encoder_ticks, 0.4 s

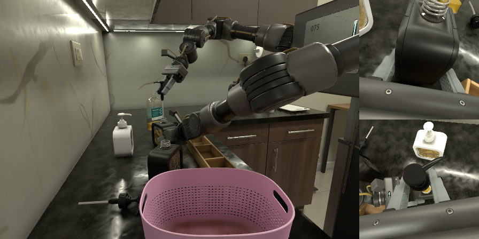R joints 115 48 -124 111 -34 -12 -59, 628 -252 242, 59 33 -74, 48 -87 0, 33. L joints 71 -7 -118 59 6 -8 -90, 614 -225 46, 41 -80 -44, -89 -45 0, 64. Torso joints 801. Camera 651 585 331, -11 -96 -25, -99 12 -3
3361,2588,638,3312,1657,1913,1377,33,2861,1968,701,2725,2111,1958,1027,64,801

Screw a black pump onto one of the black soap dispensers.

3259,2572,658,3273,1671,1880,1335,0,2860,1969,701,2724,2111,1959,1026,54,801
